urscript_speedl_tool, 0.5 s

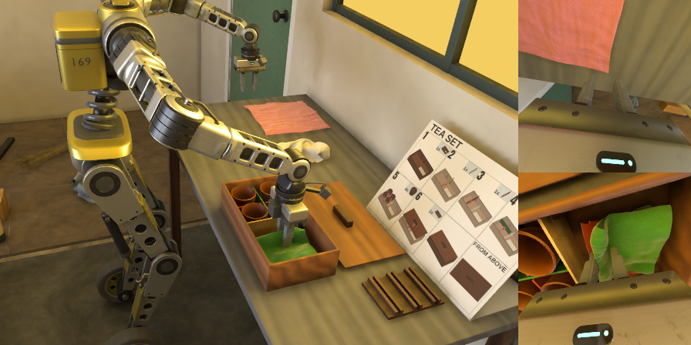R 112 762 913, 0 100 -1, 37 -1 -93, 23. L 6 721 1735, 0 100 0, -94 0 -34, 32. Base. Camera 803, 4 53 84, 100 -7 0

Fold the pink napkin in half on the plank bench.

speedl(in_tool([0.000, -0.011, 0.000, 0.00, 0.00, 0.00]), a=5) # right
rq_move(186) # right
speedl(in_tool([0.000, 0.000, 0.000, 0.00, 0.00, 0.00]), a=5) # left
rq_move(181) # left
set_base([0.000, 0.000, 0.000])
